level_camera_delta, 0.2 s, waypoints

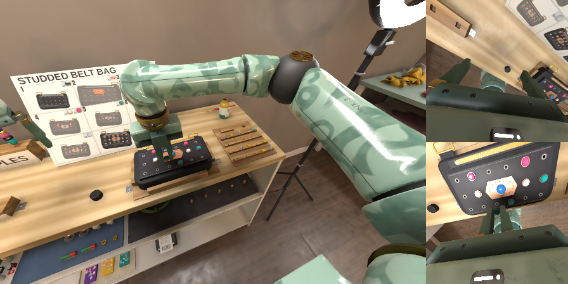R -136 335 286, 0 100 -1, 93 1 36, 14. L -455 261 227, 0 100 0, 74 0 67, 110. Base. Camera 1281, 0 70 72, 100 0 0

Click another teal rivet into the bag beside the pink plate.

R500507500500500500493 L500500500 B500500500
